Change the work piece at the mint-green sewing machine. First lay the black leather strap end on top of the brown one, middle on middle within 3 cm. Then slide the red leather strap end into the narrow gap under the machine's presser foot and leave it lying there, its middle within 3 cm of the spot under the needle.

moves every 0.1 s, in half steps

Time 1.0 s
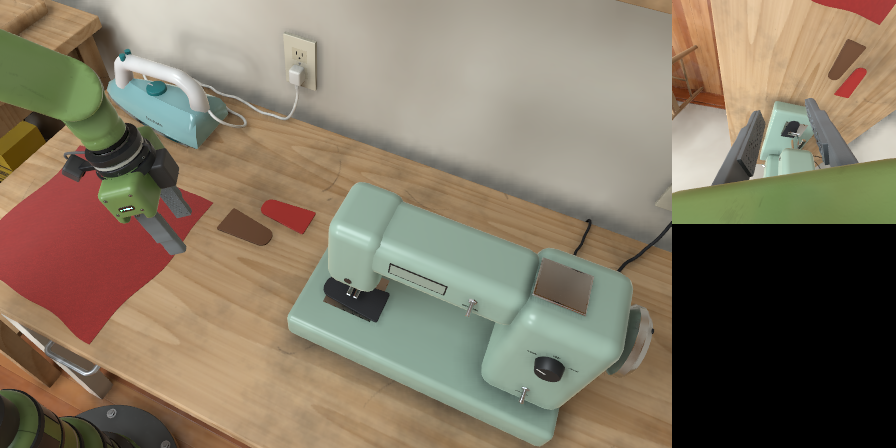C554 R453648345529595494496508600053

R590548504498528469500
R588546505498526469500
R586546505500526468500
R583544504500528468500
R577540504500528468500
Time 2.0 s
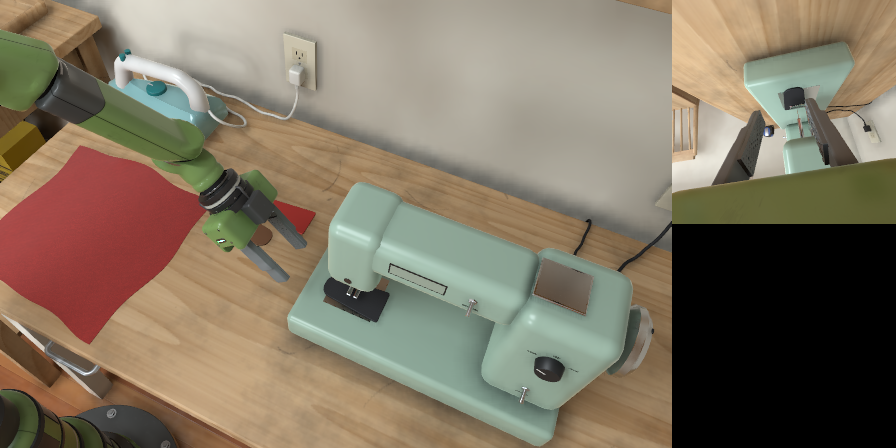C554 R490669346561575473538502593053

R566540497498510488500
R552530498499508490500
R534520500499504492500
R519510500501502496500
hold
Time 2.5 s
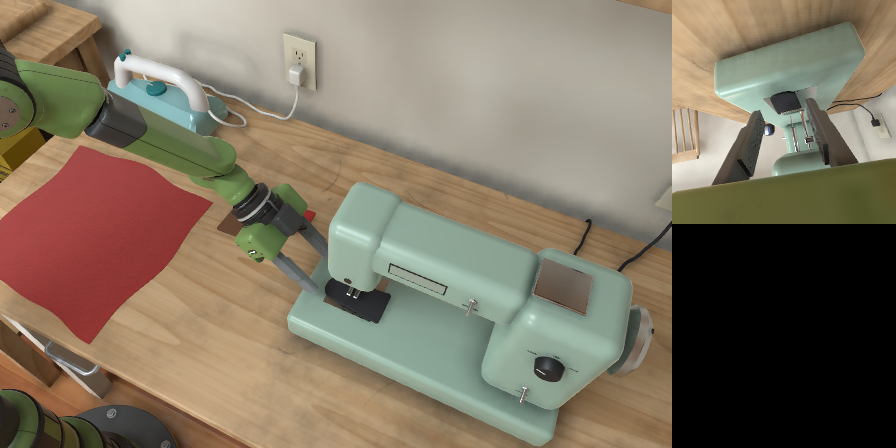C554 R499675346564571470543500590053

hold
hold
hold
R511506494
R523512486
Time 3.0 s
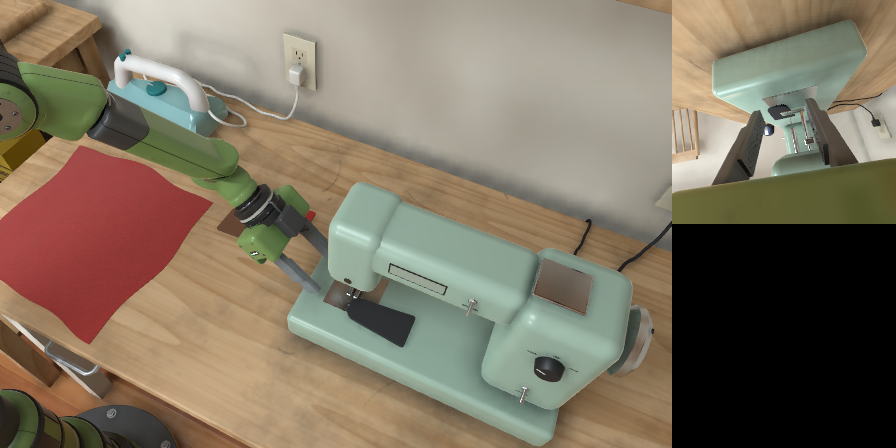C554 R501675345564571470543500590053

R531518479500502500500
R532520477
R528518482
R519516487
R513512494
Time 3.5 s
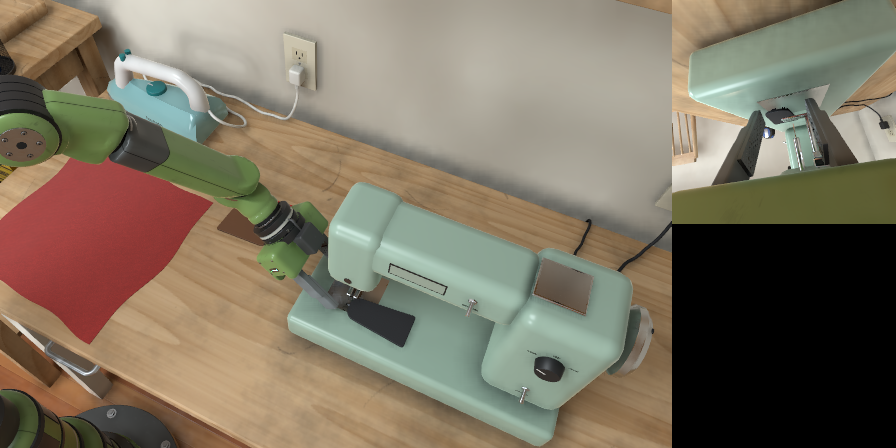C554 R507680341564571469543500590053

R507512496
R506508498
hold
R506504498500500500490
R506504498500500500490
R506504498500502500490
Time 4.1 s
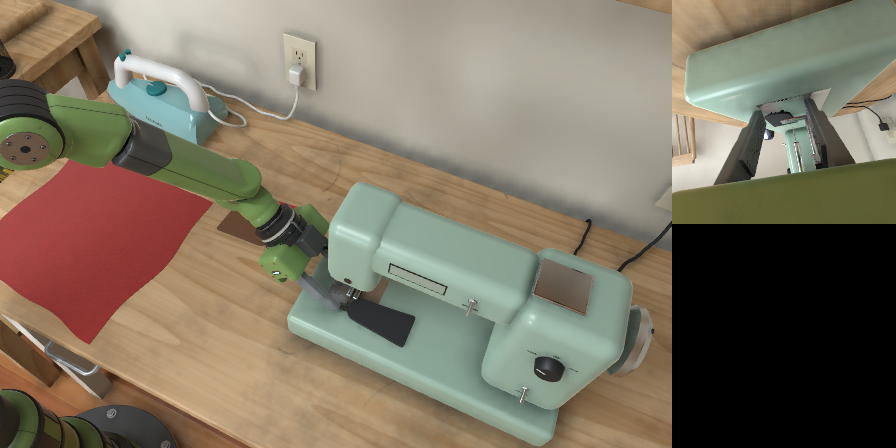C554 R507681341564571470543500590047

R505504496499502498477
hold
hold
hold
R499500498
R490498503500500500472
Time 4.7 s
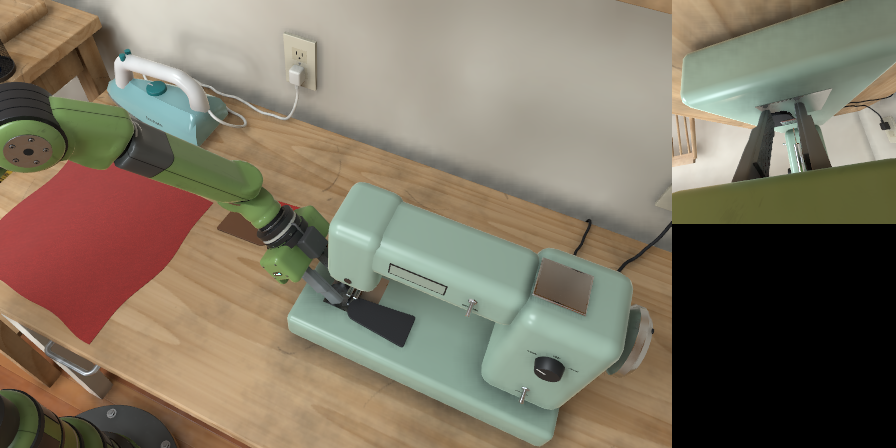C554 R508681341564570469543500590028

R476496510
R455494523
R439492531
R426492539
R423490548
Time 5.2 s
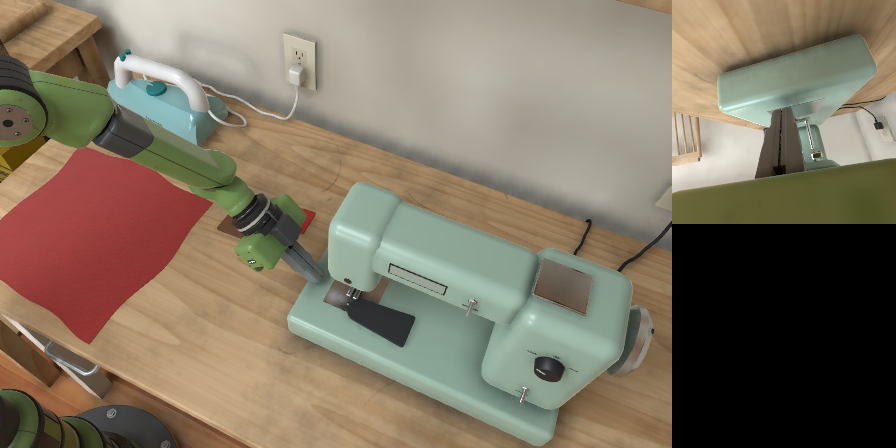C554 R497680346564570469543500590000

R421494562
R423504572
R423518578
R423530580
R425536579
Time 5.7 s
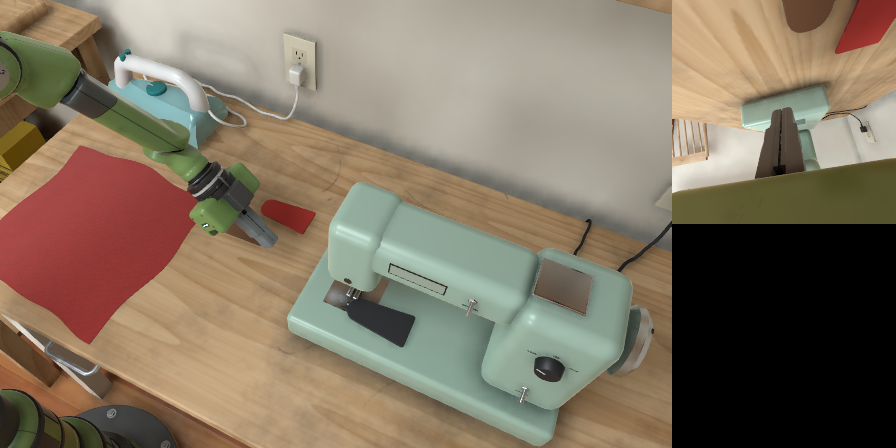C554 R480681361564570469543500590000

R430534576
R438532567
R449528555
R463526540
R472528530
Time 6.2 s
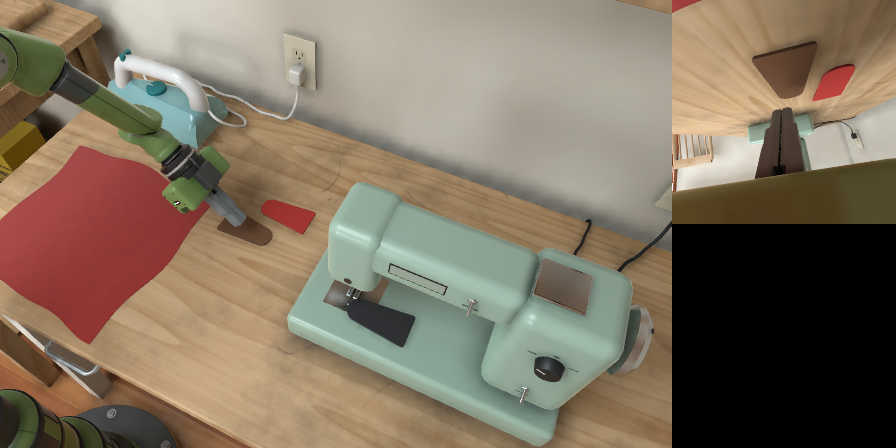C554 R464689378564570469543500590000

R482528521
R487526513
R494518506
R497510503
hold
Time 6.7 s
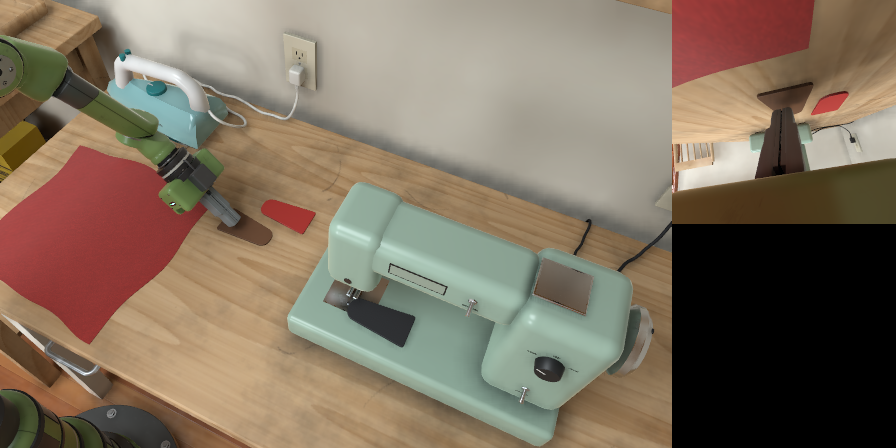C554 R461694382564570469543500590000

hold
hold
R506490487500496506500
R515478474499492511500
R528460451501484516500
R536450436503480522500
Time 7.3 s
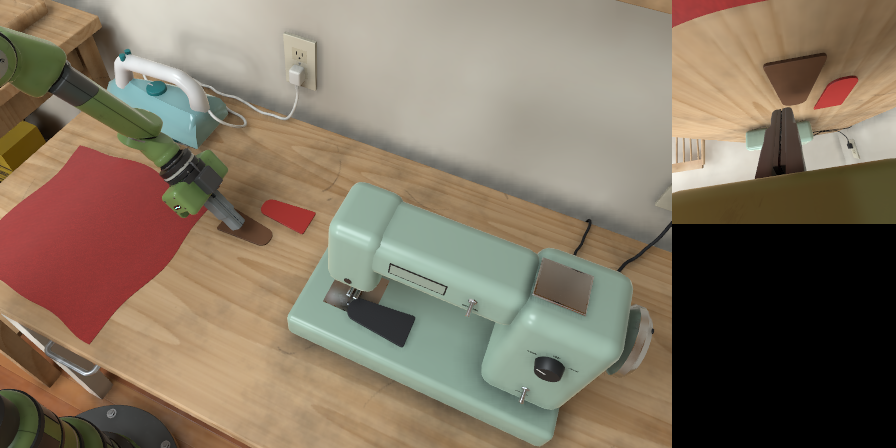C554 R464689376560575474537503593000

R546446422506478523500
R548452417509480520500
R552464414511480515500
R554470413513482513500
R557476412514482510500
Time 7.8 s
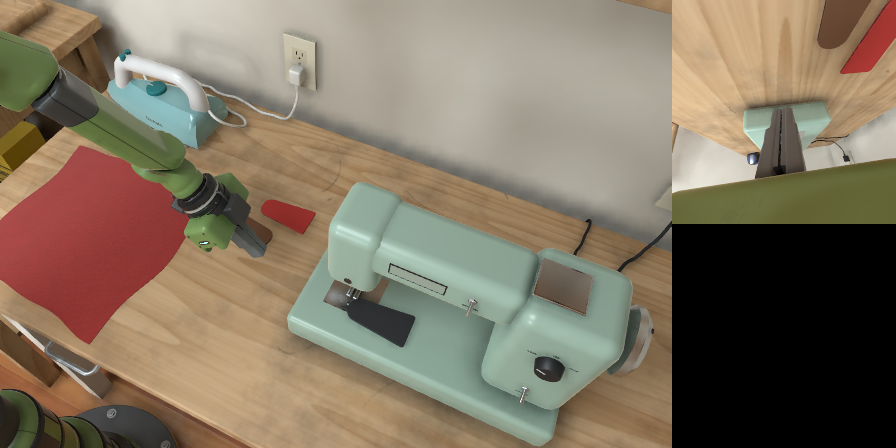C554 R476679355551585491520499598000

R559478411515482506500
R559480411513480502500
R562480414514480498500
R570480418515478493500
R574486423514478491500
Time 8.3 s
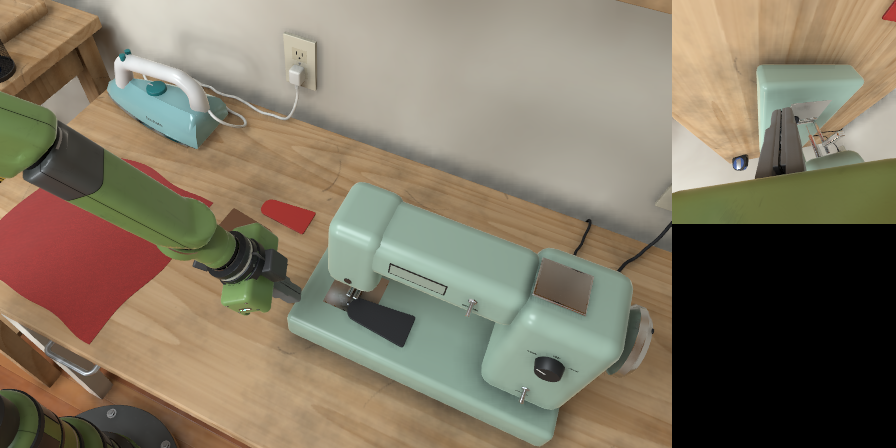C554 R490675336551586508504488599000

R582490429512474486500
R591494437512472479500
R591496451509470476500
R589500462506470475500
R582502475504470473500
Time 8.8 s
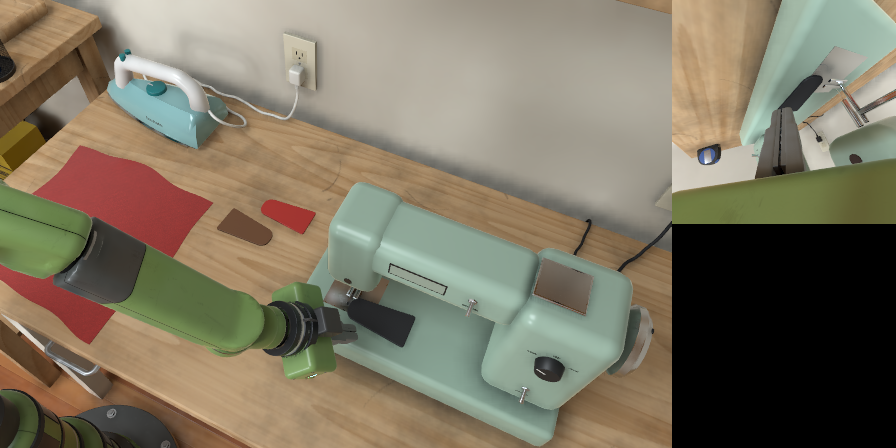C554 R511674322559575529478481596000

R577506483503472472500
R573506493501472470500
R567508499499472471500
R561506507497472472500
R554508512497474472500
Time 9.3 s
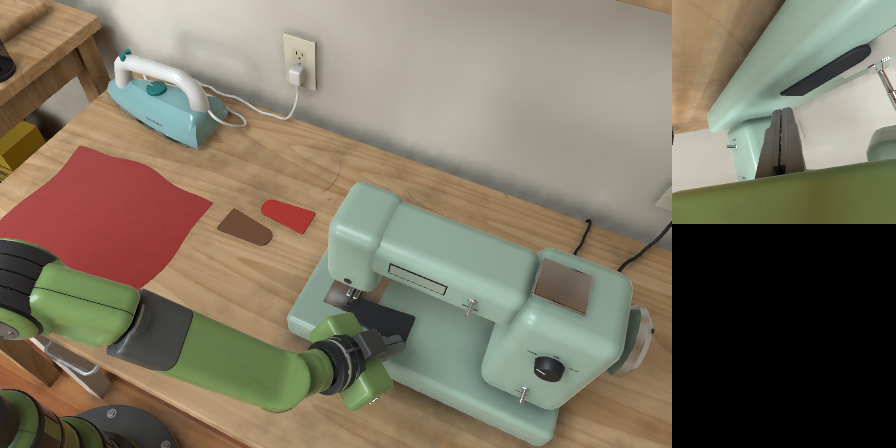C554 R529675320567559546449490586000

R544506511498478473500
R533506510498484480500
R521502508498488486500
R515502506499492490500
R507500502
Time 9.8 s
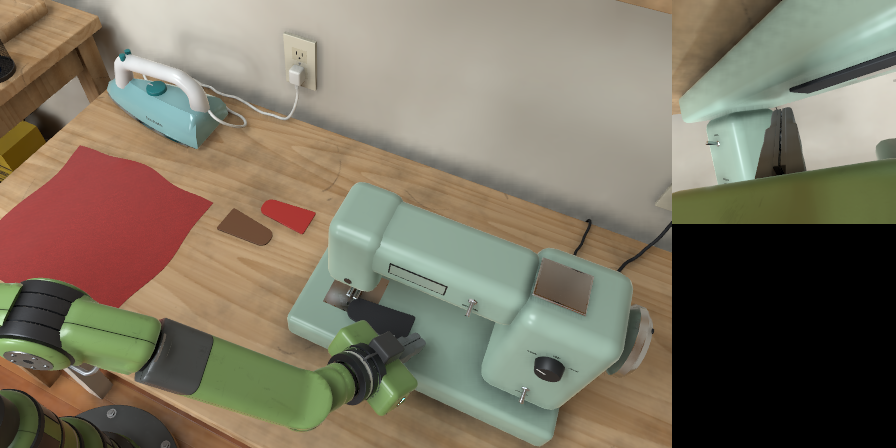C554 R535677322568550553439500579000

hold
hold
hold
R509508510
R516518518
R518524523
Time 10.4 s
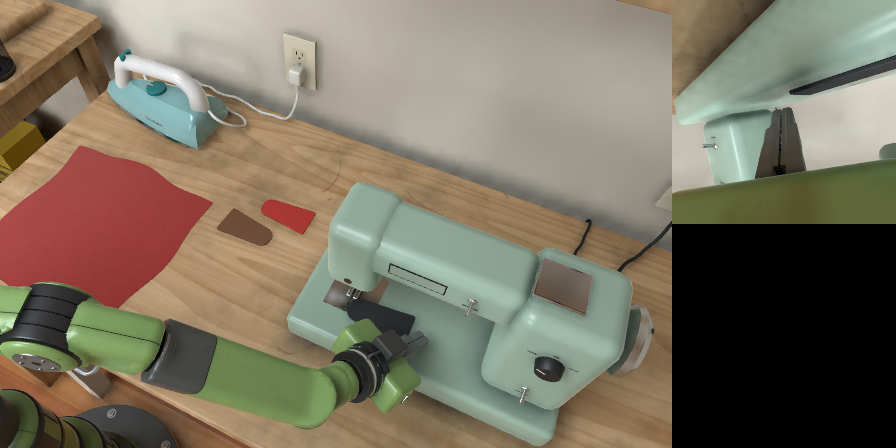C554 R537677323568550553439500579000

R512520523
R495512523
R474506523
R459502522
R452502522
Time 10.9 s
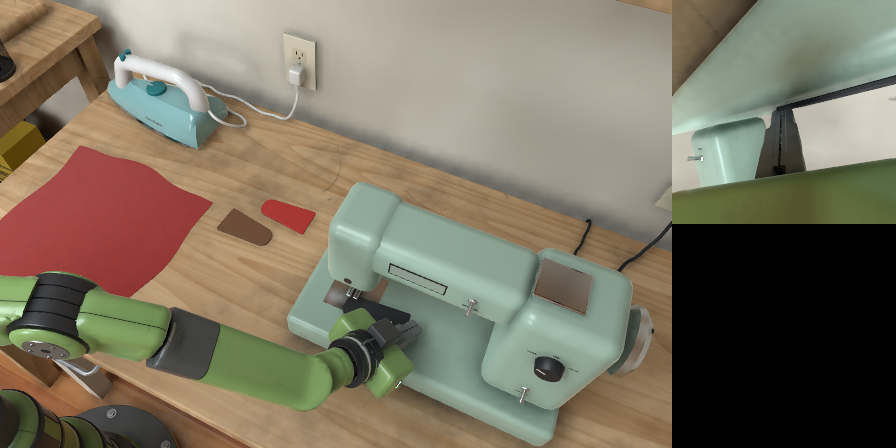C554 R534681329569550553439500579000

R451502523
R451502523
R460502519
R472502511498500501500
R482496495499504504500
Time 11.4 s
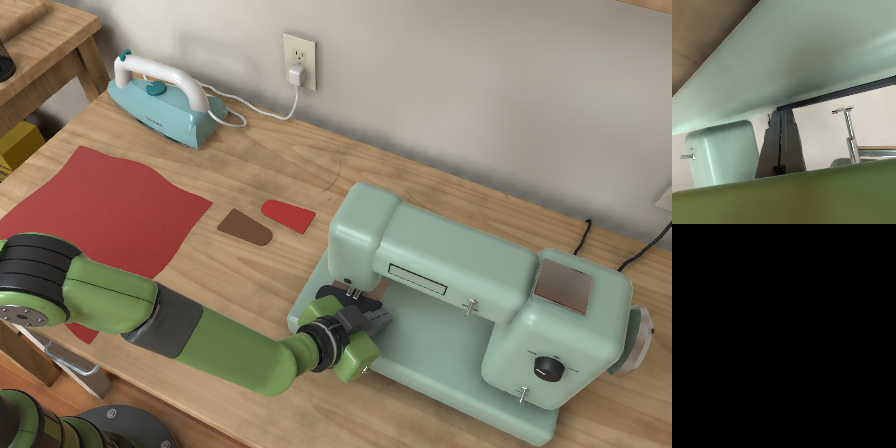C554 R525681333569550553439500579000

R484490478499508509500
R484484465501516516500
R482484464499524523500
R474484466501528527500
R466488473499528528500
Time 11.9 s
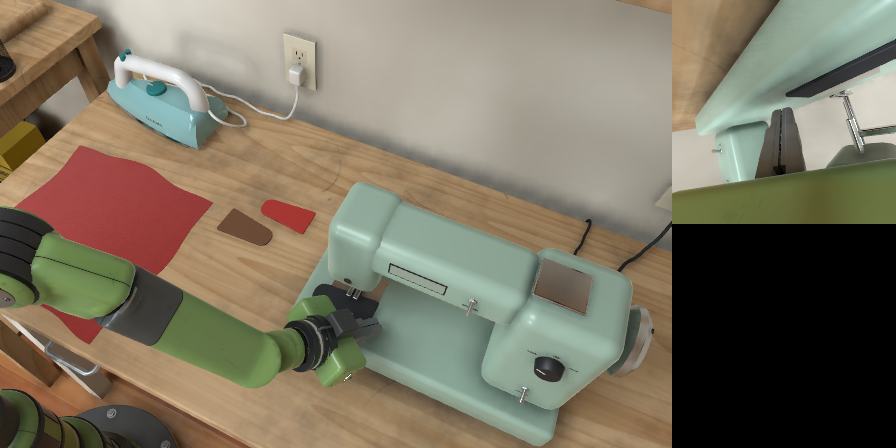C554 R520678327568560542452492588000

R459492478499528528500
R455496483497530528500
R451498487494530527500
R448498490494530527540
R443498493493532523540
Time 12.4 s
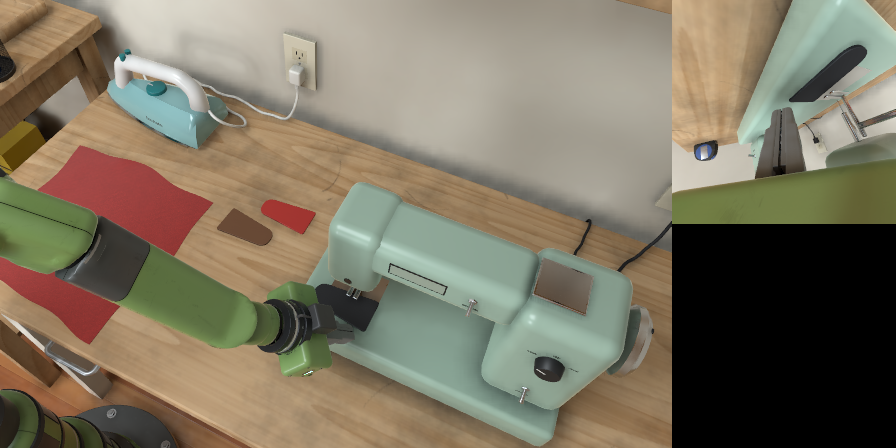C554 R509676322561576524478487597000

R441498498490532522540
R436500510488532521540
R433498520487534517533
R432498535483534512500
R435498547480534504500
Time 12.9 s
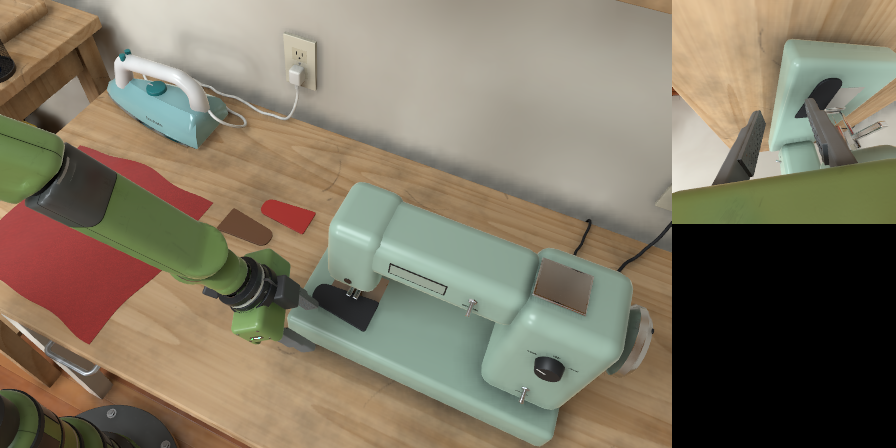C554 R493675326551586500508495600053

R450500561481532494500
R469500567483532487500
R498502559487530479500
R523500543492528475500
R534500527498524475500
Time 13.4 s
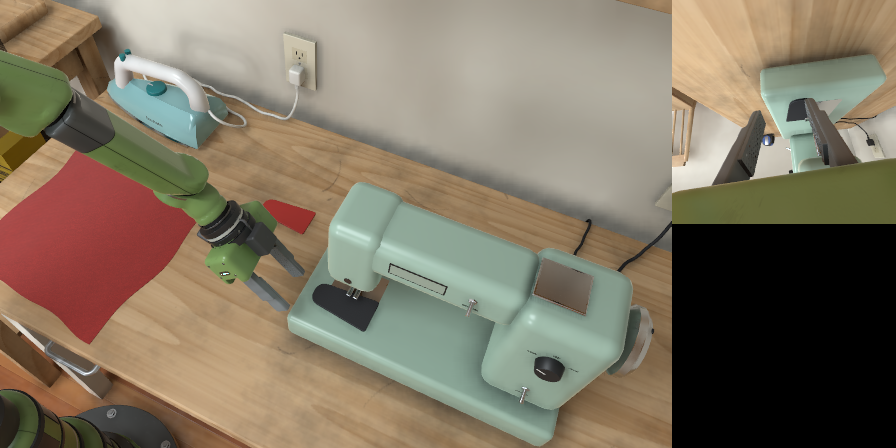C554 R488675339558578475533505594053

R532500521499520479500
R527502512501512485500
R522502510501506491500
hold
R505500503
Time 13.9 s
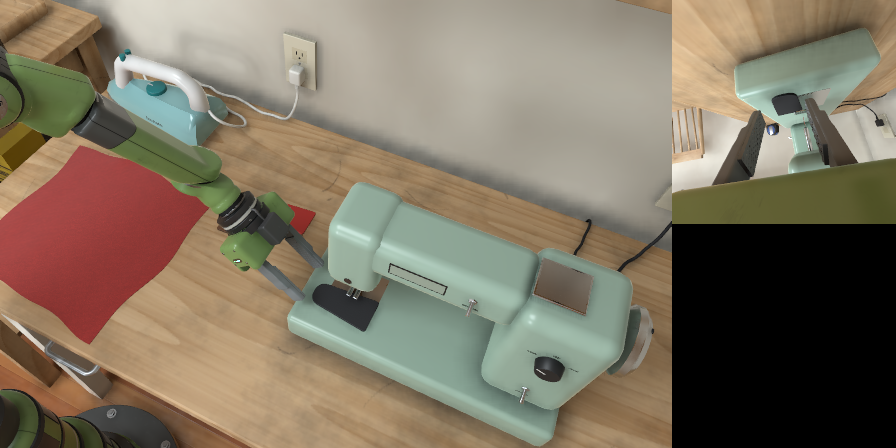C554 R494676343564571469543500590053

hold
hold
R511506496500502500500
R522510491
R530516488500504500500
R530516488500504500500
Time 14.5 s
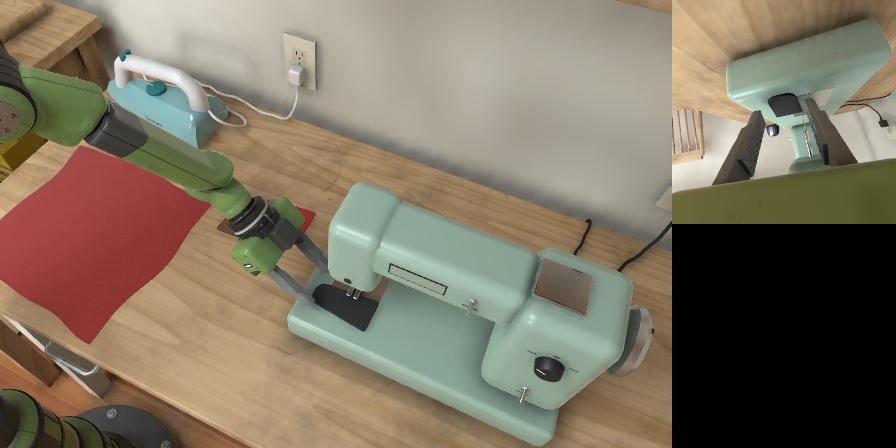C554 R498678341563571468545500589053

R524518490
R517514494
R511512496
R510510497
R505508496
